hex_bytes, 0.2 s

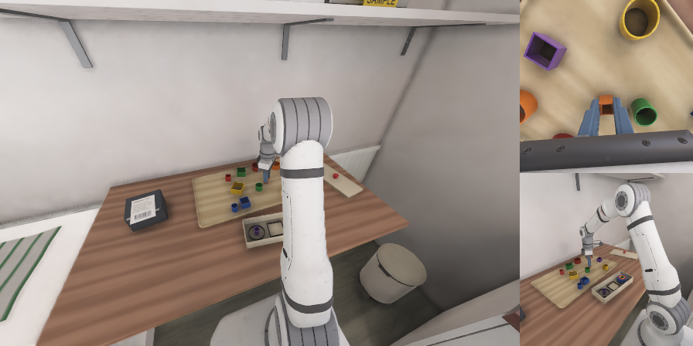R 32 527 625, 0 100 0, -35 0 -94, 18. Base. Camera 560, 0 62 78, 100 0 0

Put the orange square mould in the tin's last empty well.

80480E708800800800DA3800800800
